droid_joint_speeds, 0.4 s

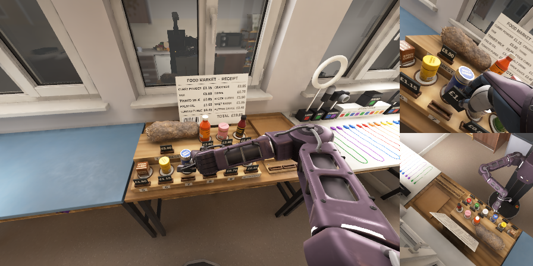R joints 87 35 -107 122 34 -72 105, 478 -27 128, 7 16 -98, 100 0 7, 0, tips 13 34 105, 19 47 106, 6 46 106, -8 35 47, -18 35 43. Torso joints 677. Base. Head -8 40. Camera 135 -12 607, 75 -10 -65, -13 -99 0

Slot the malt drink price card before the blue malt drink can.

[-0.10, -0.07, -0.01, -0.08, -0.09, 0.00, 0.03, 1.00, 0.000, 0.000, 0.000, 0.000, 0.000, 0.000, 0.000, 0.000, 0.000, 0.000, 0.000, 0.000, 0.000, 0.000, 0.000, 0.000, 0.000, 0.000, 0.000, 0.00, 0.00]
